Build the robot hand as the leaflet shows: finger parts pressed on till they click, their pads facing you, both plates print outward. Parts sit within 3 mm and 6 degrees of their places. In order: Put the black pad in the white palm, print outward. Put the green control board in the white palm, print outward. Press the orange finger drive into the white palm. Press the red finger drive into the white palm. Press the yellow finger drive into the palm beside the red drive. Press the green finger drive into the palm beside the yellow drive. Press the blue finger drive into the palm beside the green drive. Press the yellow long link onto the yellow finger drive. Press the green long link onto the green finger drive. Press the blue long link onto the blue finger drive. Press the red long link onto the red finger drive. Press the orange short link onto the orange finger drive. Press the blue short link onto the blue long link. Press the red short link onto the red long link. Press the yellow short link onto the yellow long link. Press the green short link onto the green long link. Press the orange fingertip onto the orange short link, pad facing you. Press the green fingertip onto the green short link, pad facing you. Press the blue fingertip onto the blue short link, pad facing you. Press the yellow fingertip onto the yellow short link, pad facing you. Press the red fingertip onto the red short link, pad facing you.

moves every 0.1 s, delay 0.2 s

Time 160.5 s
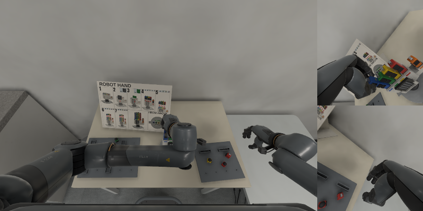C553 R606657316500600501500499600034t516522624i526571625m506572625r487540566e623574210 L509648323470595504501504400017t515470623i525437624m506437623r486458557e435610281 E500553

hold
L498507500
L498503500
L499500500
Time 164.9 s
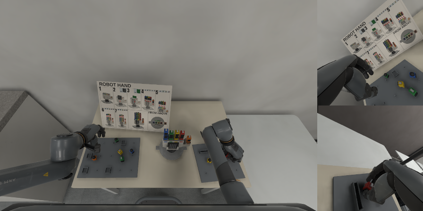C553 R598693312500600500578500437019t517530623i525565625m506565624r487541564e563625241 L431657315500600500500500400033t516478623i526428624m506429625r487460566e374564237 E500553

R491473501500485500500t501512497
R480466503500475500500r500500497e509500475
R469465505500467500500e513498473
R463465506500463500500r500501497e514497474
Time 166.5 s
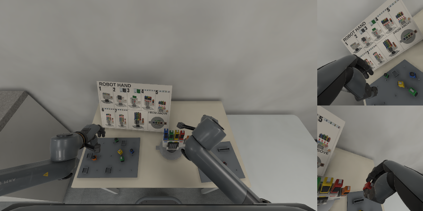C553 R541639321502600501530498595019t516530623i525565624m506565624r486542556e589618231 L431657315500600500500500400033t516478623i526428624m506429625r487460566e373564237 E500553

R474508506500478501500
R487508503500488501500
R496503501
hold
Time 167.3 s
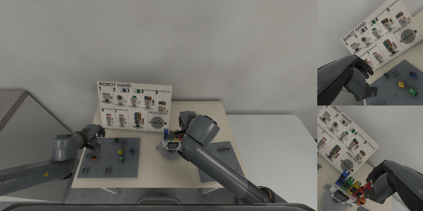C553 R529640323500600502497498600019t516530623i525565624m506565624r486542556e592617236 L431657315500600500500500400033t516478623i526428624m506429625r487460566e374564237 E500553

R500506500
R500506499
R500505500
hold
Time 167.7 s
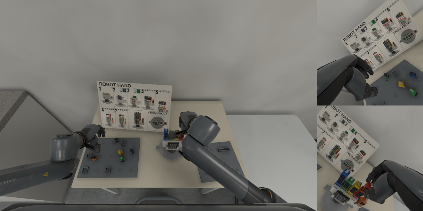C553 R529643323499600502497498600019t516530623i525565624m506564624r486542556e592617235 L431657315500600500500500400033t516478623i526428624m506429625r487460566e373564237 E500553

hold
R500500500501500500500
hold
Rt503512497r500501500
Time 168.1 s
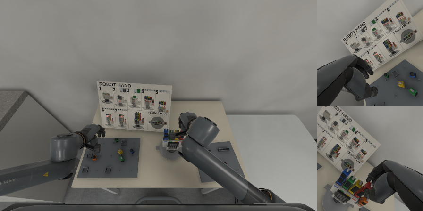C553 R529644323499600502497498600019t516530623i525564624m506564624r486542556e592617235 L431657315500600500500500400033t516478623i526428624m506429625r487460566e374564237 E500553

Rt503515496i499492498m500493498
R500502500t504524491i499488496m500489496r500500501
R500505500t503527490i499486496m500488496
R500507500t503527489i499485495m500488495
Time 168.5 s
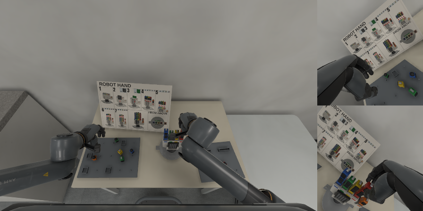C553 R529644323499600502497498600018t517530623i525564624m506564624r486543556e592617235 L431657315500600500500500400033t516478623i526428624m506429625r487460566e374564237 E500553

R500509500t503527490
R500511500r500500499
R500513501
hold
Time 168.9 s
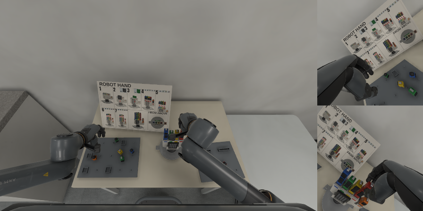C553 R529645324499600504497496600017t517530623i525564624m506563624r486543557e592617235 L431657316500600500500500400033t516478623i526428624m506429625r487460566e374565238 E500553

hold
R501508501
R501504501
R500500501
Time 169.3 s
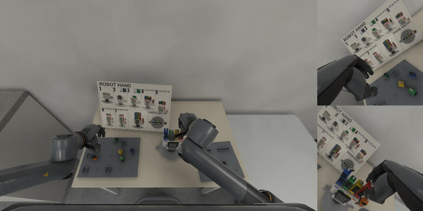C553 R529645324499600503497497600017t517530623i525564624m506563624r486543556e592617235 L431657316500600500500500400033t516478623i526428624m506429625r487460566e374565238 E500553

R500497501
R500497500
hold
hold
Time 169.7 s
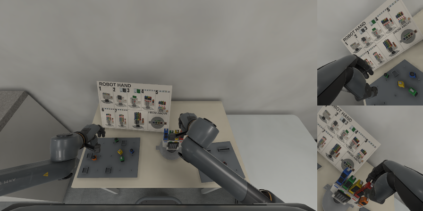C553 R529644323499600502497498600017t517530623i525564624m506563624r486543556e592617234 L431657315500600500500500400033t516478623i526428624m506429625r487460566e373564237 E500553

R500498501t502521493i499490497m500490496 L502502500500509500500
R500499501t501507498i500496499m500497499 L505504500500518500500
Rt500499500i500501500m500501500 L506508500500526500500
Rt500499500i500501500 L508512500500532500500
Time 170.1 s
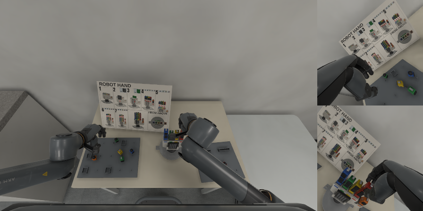C553 R529644323499600502497498600018t517530623i525564624m506564624r486543556e592617235 L432658315500600500487500401033t516478623i526428624m506429625r487460566e373563238 E500553

Rt500499500i500502500m500502500 L508514500500535500500
R501498500t500499500i500503500m500503500 L508514501500535499500
R504492499t500495500i501506500m500506500r500499502 L508512501500530499500
R508486499t500494500i500504500r500499505 L507510500500525500500
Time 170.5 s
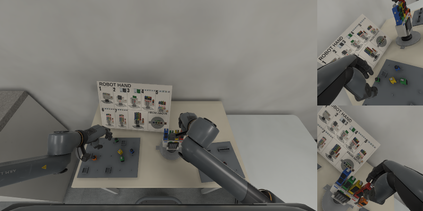C553 R529643323499600503497497600024t517527624i525567625m506567624r486542556e592617235 L436664315500600500436500423033t516478623i526428624m506429625r487460566e374561245 E500553

R510484499t500495500i500503500r500497506 L506509500500522500500
R517490498499501500500t500498500r500498506 L505508500500522500500
R528500497m500501500r500499505e518488487 L504508500500522500500
R536506497r500501504 L504509500500521500500e515488539
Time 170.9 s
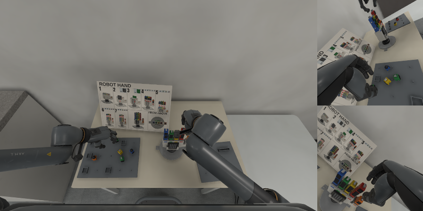C553 R535638323499600502497498600033t517521624i526571625m506571624r487540563e595615234 L439668315500600500414500450033t516478623i526428624m506429625r487460566e377556260 E500553

R542508496t500501500 L505510500500523500500e517493537
R552510495499501499500 L507512499499529501500e524495544
R561512494r500500501 L508514500499535501500e528501543
R565513494 L509515500499537500500e526513535
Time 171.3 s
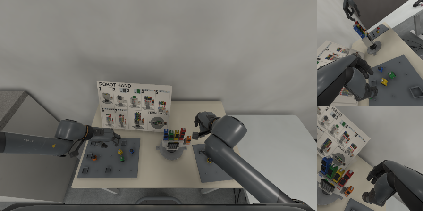C553 R556642321500600501498499600033t517522624i526571625m506572624r487541566e605607223 L442673316500600501401500487033t516478623i526428624m506429625r487460566e384552277 E500553

R565514493500501500500 L509516499499537500500e523519526
R564513493 L508516499499536500500e522523521
R564512493500501499500 L507516499499533500500e521525517
R564512493499501499500 L504518499500526500500e519522513
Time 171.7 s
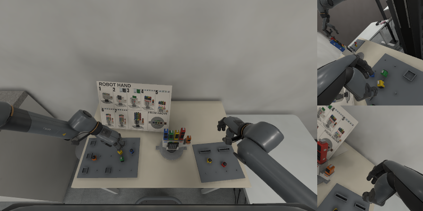C553 R584647318499600501498499600033t517522624i526571625m506572624r487540567e613592209 L445680315500600500409500541033t516478623i526428624m506429625r487460566e394559289 E500553

R558514494 L502516500500517500500e516516510
R541520496500501499500 L502509500
R524522497 L501503500
R509513498
